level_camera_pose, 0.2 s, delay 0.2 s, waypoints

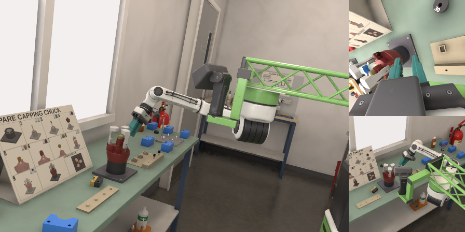R -146 403 1398, -36 84 -41, 42 53 74, 23. Base. Camera 564, 3 20 98, 99 -17 0
R463601599464584459542553574023 B500500500

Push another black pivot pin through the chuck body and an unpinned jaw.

R481605607433562459488545588023 B500500499
